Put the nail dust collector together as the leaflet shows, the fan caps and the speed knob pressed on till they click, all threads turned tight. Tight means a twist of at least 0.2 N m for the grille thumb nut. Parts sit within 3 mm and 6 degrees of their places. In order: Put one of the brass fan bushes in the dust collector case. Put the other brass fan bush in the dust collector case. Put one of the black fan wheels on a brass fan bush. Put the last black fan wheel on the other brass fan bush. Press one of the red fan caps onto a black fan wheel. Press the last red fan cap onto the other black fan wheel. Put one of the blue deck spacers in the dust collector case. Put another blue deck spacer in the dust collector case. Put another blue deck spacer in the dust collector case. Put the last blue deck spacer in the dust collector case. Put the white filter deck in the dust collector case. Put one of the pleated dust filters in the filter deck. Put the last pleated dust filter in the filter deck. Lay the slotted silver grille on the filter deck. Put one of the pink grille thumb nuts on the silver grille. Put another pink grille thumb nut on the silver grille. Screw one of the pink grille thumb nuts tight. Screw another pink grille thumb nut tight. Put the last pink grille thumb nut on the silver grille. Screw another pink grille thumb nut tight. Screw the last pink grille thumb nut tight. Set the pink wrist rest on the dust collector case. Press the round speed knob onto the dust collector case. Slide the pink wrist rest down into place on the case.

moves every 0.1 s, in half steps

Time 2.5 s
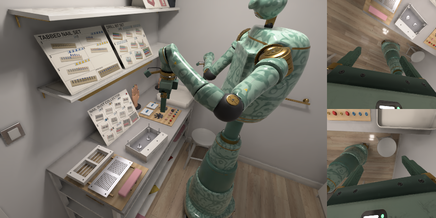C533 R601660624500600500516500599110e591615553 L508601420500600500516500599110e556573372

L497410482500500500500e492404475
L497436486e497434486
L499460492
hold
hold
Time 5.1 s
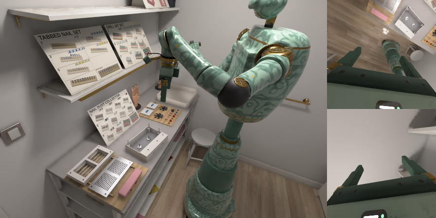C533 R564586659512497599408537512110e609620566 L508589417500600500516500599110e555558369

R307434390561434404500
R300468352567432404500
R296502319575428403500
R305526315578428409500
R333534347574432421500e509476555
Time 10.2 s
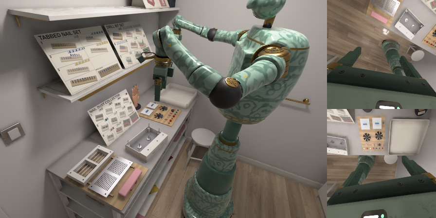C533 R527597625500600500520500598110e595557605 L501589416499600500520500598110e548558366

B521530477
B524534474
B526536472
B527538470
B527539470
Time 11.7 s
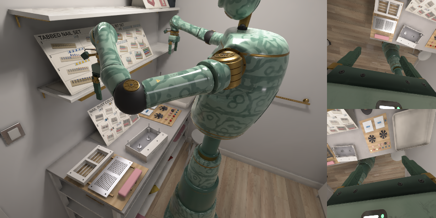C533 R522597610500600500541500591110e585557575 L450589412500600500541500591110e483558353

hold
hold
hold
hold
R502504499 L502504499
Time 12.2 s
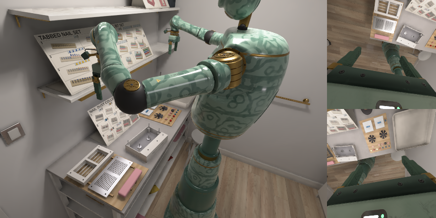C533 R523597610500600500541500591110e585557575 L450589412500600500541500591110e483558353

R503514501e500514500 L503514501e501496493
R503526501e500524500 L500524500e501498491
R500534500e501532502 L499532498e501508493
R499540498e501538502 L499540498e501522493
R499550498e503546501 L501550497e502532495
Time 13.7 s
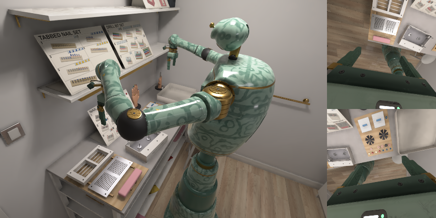C533 R523628610500600500541500591110e585587576 L450620413500600500541500591110e484579351

R502540499e501542502 L502542499e498538501
R500538500e501538502 L502538499e499534498
R500542500e501540502 L500542500e497536499
R502542499e501542502 L500540500e497538499
R502536499e501538502 L500536500e497534499
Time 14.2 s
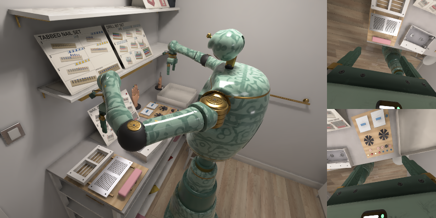C533 R523640610500600500541500591110e586598577 L450633413500600500541500591110e484589350

R500532500e501532502 L501532497e497530499
R500534500e499534503 L501534497e497532499
R501538497e501538504 L502538499e497534499
R499538498e501538504 L500538500e497534499
R500540500e501540504 L500540500e497536499
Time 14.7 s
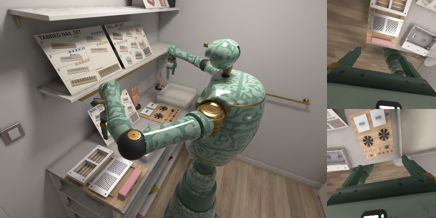C533 R522650610500600500541500591110e586607577 L450643413500600500541500591110e483598350

R503538501e501540504 L500536500e497536499
R502530499e501536504 L502532499e497532499
R502520499e500530504 L502522499e497526499
R502512499 L502512499
R502504499
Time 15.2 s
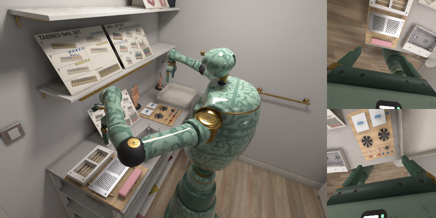C533 R523656610500600500541500591110e586616578 L450649413500600500541500591110e483605349

hold
hold
hold
L500500500
R500502500 L500502500
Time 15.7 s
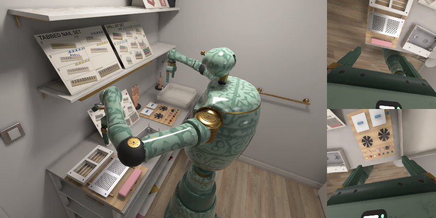C533 R523656610500600500541500591110e586616578 L450649413500600500541500591110e483605349

R500508500e500508500 L502508499e500504500
R500518500e501518502 L499518498e498514501
R500530500e501528502 L499528498e497526499
R500538500e501534504 L500536500e497532499
R500544500e501540504 L500546500e496538500
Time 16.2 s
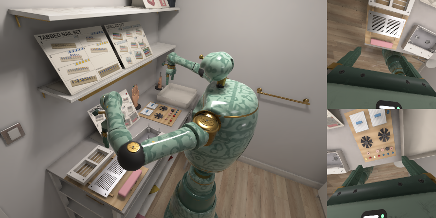C533 R523664610500600500541500591110e587621579 L450656413500600500541500591110e482610349

R502548499e501544504 L502550499e495542498
R500540500e501538504 L500540500e496538500
R500536500e501534504 L500534500e496534500
R501536497e500534504 L502536499e493536499
R502536499e500536504 L502536499e496536500
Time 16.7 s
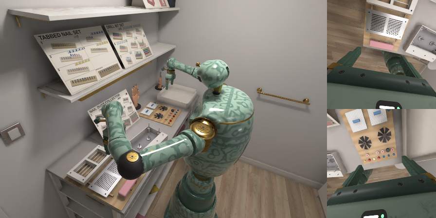C533 R523675610500600500541500591110e587631580 L450667413500600500541500591110e481620349

R500528500e500530504 L500528500e496530500
R500530500499500498500e500530504 L499530498e494530500
R502536499e500538506 L499536498e494538500
R500546500e502548506 L500546500499500498500e494548500
R500544500e502546506 L500544500e494546500
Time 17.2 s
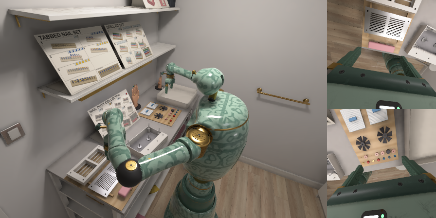C533 R522685610501600500541500591110e587641581 L450677413501600500541500591110e480630348

R502544499e502544506 L502544499e493544499
R502544499e504544505 L502544499e495544498
R500540500e502540506 L500540500e493542499
R500540500e502540506 L500540500e493544499
R500540500e502542506 L500540500e495544498
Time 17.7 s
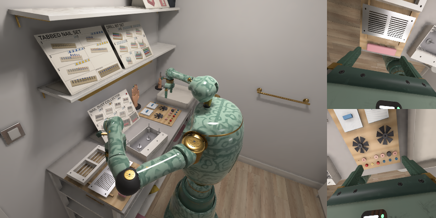C533 R522696610501600500541500591110e588652583 L450689413501600500541500591110e478642348

R499538498e502540506 L502538499e495540498
R502540499e502540506 L502540499e495540498
R502538499e504538505 L500538500e495540498
R500534500e502534506 L500534500e495538498
R500534500e502536506 L502536499e495540498
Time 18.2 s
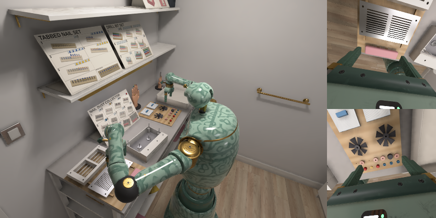C533 R522706610501600500541500591110e589663584 L450699413501600500541500591110e477652347

R502536499e504538505 L502536499e494540496
R502536499e504538505 L502534499e495540498
R502532499e504534505 L502532499e495538498
R502528499e504532505 L501530497e495536498
R502522499e502532506 L499522498501500502500e495534498
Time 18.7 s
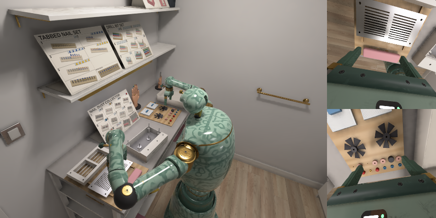C533 R523715610501600500541500591110e589672585 L450707412500600500541500591110e475663346

R502512499501500502500e501524504 L502514499e495524498
hold
hold
hold
hold
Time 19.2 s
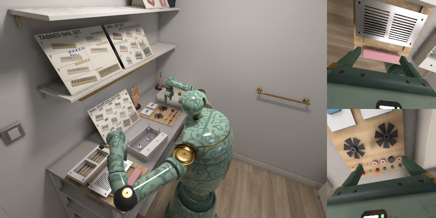C533 R523716610500600500541500591110e590675586 L450708412500600500541500591110e475666346

L500500500
R500498496
R502490488
R504488473500500500460
R506494444500498500460
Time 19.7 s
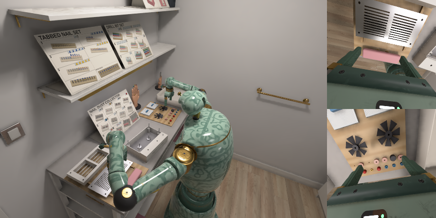C533 R523714607500600500541500591110e591674586 L450708413500600500541500591110e475666346

R508504419500498500460
R510514406
R510520401497498499500
R508526402
R508528402497498499460
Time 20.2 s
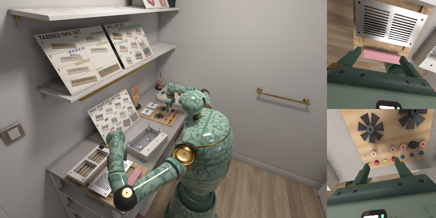C533 R525718584500600501540499592070e597673585 L450708412500600500541500591110e475666346

R508532402497498499460
R508534413498500501477
R506536435498500501500
R505532459
R503522480
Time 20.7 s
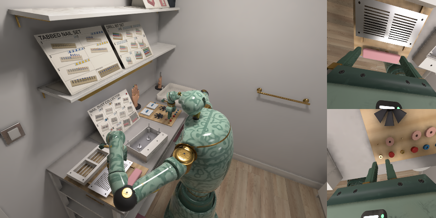C533 R527728564500600500539500592023e596676585 L450708413500600500541500591110e475666346

R501514493
hold
R500502500
hold
hold
R500510500
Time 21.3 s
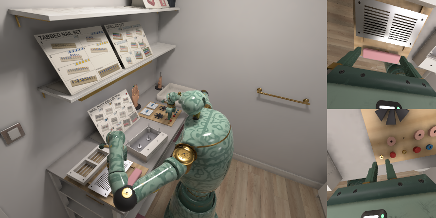C533 R527729564500600500539500592023e596676585 L450708412500600500541500591110e475666346

R500522500
R502536499
R500544500
R500540500
R500532500
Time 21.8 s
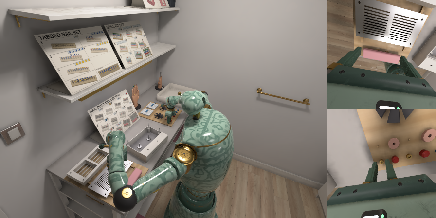C533 R526739564500600500539500592023e596679585 L450708413500600500541500591110e475666346

R502524499
R502516499
hold
R500502500
hold
R502500499500500500477
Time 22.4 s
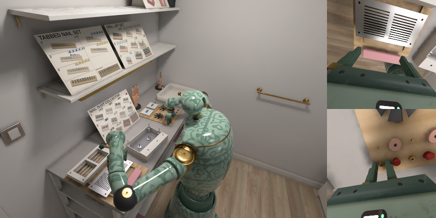C533 R527742564500600500539500592023e596680585 L450708412500600500541500591110e475666346

hold
hold
hold
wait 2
R500484500
R495468493
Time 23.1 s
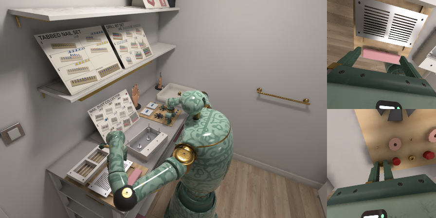C533 R527742564500600500539500592013e596680585 L450708413500600500541500591110e475666346

R478458468
R459458441
R443464424
R439470417
R437474413
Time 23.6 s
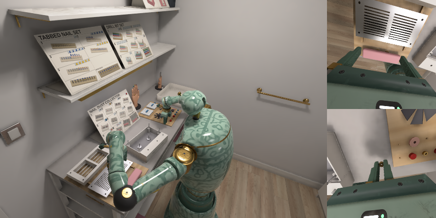C533 R516731549500600500539500592013e578683585 L450708413500600500541500591110e475666346

R439476412
R439478412
R438478411
R438478411
R437480413498500501500
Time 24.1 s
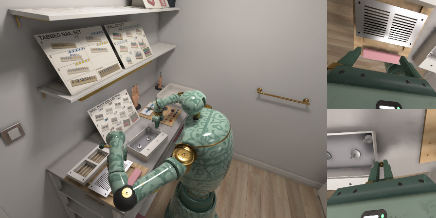C533 R501726528501600501539499592013e548681577 L450708413500600500541500591110e475666346

R438480415
R437478413
R439478412e417486432
R439480412e426490428
R436484411e429490421
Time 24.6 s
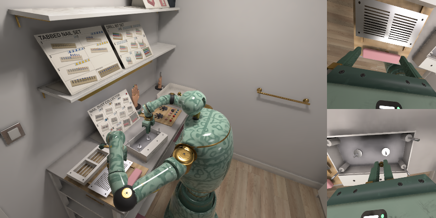C533 R482720502501600500539499592013e525676560 L450708412500600500541500591110e475666346

R438488415e437492418
R448500428e455502430
R461510447e469510445
R480514471e486516471
R493514492
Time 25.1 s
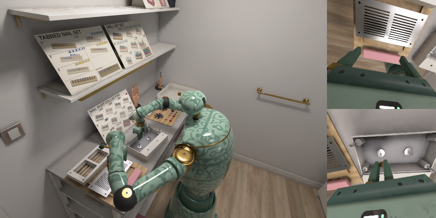C533 R471720486501600500539499592013e513676543 L450708412500600500541500591110e475666346

R498508501
hold
hold
R500510500
R500522500
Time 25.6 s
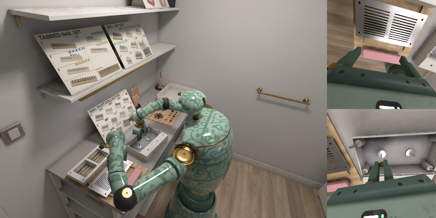C533 R470723486500600500539500592013e514677543 L450708412500600500541500591110e475666346

R500530500
R498530501
R500528500
R500522500
R500518500
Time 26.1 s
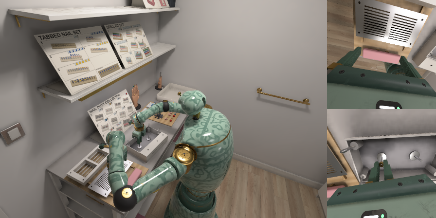C533 R470730486500600500539500592013e514683543 L450708412500600500541500591110e475666346

R501518502
R503528501
R502540499
R500536500e505534496
R502528499
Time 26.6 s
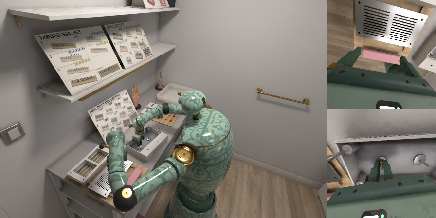C533 R470739486500600500539500592013e515689542 L450708412500600500541500591110e475666346

R502516499
hold
hold
R500500500500500500510
hold
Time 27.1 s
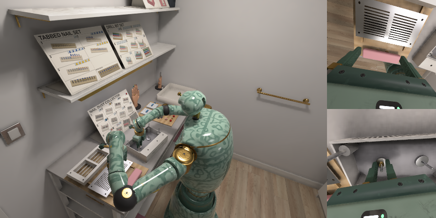C533 R470740486500600500539500592023e516691542 L450708412500600500541500591110e475666346

hold
R502498499
R502496499
R502482499
R500462500
R503432501
